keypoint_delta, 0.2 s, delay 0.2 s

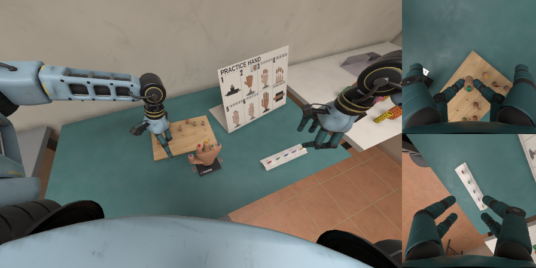R 351 366 232, 0 100 0, 14 0 99, 45, tips 19 -31 131, 19 31 131, -19 31 131, -19 -31 131. L -168 453 263, -15 97 -21, -82 0 58, 112, tips 19 84 122, 19 -84 122, -19 -14 131, -19 14 131. Base. Camera 567, 0 83 55, 100 0 0

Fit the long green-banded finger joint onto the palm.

R501500500500501501500501501t500499500i500501500m500501500r500500500 L589399515504499521479500491t500500500i500500500m500513495r500486495 B500500500
